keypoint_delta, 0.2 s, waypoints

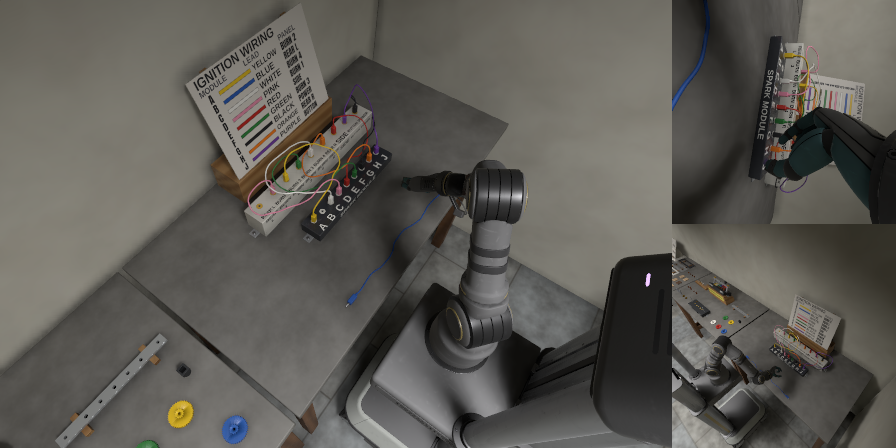R 222 912 700, -10 72 69, -99 -10 -4, 16, tips 12 19 104, 13 60 106, 6 36 62. Base. Camera 1873, 1 85 52, 100 -1 0

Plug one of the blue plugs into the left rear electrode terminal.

R522507524551512472563515493t500500500i500500500m499500500 B500500500
